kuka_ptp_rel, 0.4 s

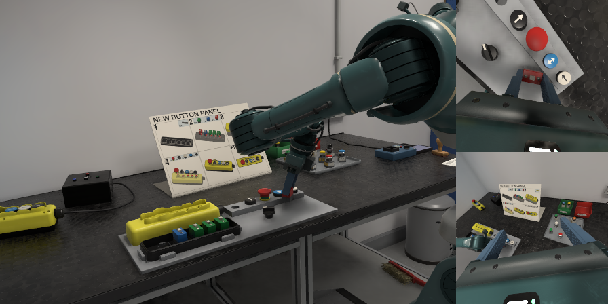R joints 24 73 13 136 -102 70 26, 428 -274 435, 82 35 -44, 39 -92 -1, 110. L joints 66 22 -88 98 -131 90 105, 469 74 66, 28 14 -95, 47 -88 1, 37. Torso joints 439. Base. Camera -307 857 459, 78 -58 -24, -60 -79 -7

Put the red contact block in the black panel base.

R: PTP_REL {A1 -0.03, A2 -0.02, A3 0.08, A4 -0.08, A5 0.07, A6 0.02, A7 -0.09}
L: PTP_REL {A1 1.46, A2 12.09, A3 2.59, A4 5.12, A5 4.36, A6 0.64, A7 3.22}
L: GRIP(25.7)
